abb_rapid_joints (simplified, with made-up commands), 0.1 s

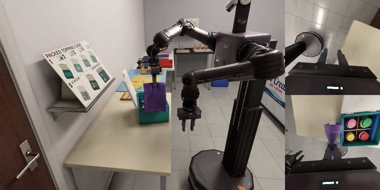R joints 117 -6 -121 59 -72 41 -26, 570 34 335, 0 5 -100, 1 -100 -5, 7. L joints 107 60 -124 110 -69 1 47, 432 298 172, 0 0 -100, 100 -1 0, 34. Torso joints 819. Base. Camera 702 1025 736, -5 -90 -43, -100 8 -5
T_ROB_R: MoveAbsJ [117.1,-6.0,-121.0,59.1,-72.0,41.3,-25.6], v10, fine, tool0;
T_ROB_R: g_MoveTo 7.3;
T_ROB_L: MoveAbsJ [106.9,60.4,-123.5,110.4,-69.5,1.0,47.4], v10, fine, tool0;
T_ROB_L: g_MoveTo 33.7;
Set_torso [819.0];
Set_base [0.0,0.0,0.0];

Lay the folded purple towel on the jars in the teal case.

T_ROB_R: MoveAbsJ [113.5,-6.1,-121.9,59.5,-69.9,37.9,-24.7], v200, fine, tool0;
T_ROB_R: g_MoveTo 0.4;
